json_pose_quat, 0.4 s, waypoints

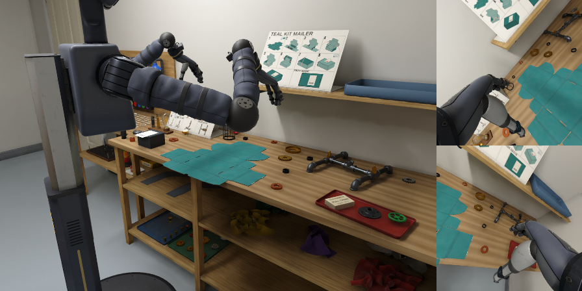R 578 -196 1143, 0 0 -100, 100 0 0, 96, tips 15 -12 123, 21 106 124, 4 106 125, -13 107 122, -28 104 102. L 533 303 1173, 0 0 -100, -100 0 0, 96, tips 15 12 123, 21 -106 124, 4 -106 125, -13 -107 122, -28 -104 102. Base. Camera -169 -1092 1381, 49 80 -33, 85 -53 -1
{"right": {"position": [0.578, -0.196, 1.143], "rotation": [0.000, -0.707, -0.707, 0.001], "gripper": 0.096, "thumb": [0.015, -0.012, 0.123], "index": [0.021, 0.106, 0.124], "middle": [0.004, 0.106, 0.125], "ring": [-0.013, 0.107, 0.122], "little": [-0.028, 0.104, 0.102]}, "left": {"position": [0.533, 0.303, 1.173], "rotation": [0.001, 0.707, -0.707, 0.000], "gripper": 0.096, "thumb": [0.015, 0.012, 0.123], "index": [0.021, -0.106, 0.124], "middle": [0.004, -0.106, 0.125], "ring": [-0.013, -0.107, 0.122], "little": [-0.028, -0.104, 0.102]}, "base": [0.000, 0.000, 0.000]}

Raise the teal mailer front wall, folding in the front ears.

{"right": {"position": [0.578, -0.197, 1.142], "rotation": [0.000, -0.707, -0.707, 0.000]}, "left": {"position": [0.533, 0.302, 1.173], "rotation": [0.000, 0.707, -0.707, 0.000]}, "base": [-0.003, 0.000, 0.194]}
